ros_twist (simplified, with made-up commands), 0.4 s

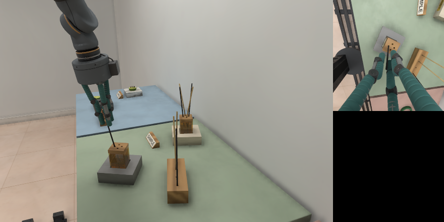R 458 369 208, 13 8 -99, 74 66 15, 18. Camera 418 -362 505, 29 89 -36, 95 -32 -3

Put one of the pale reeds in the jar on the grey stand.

twist: {linear: {x: -0.005, y: -0.003, z: 0.030}, angular: {x: 0.00, y: 0.00, z: 0.00}}
gripper: {position: 0.018}
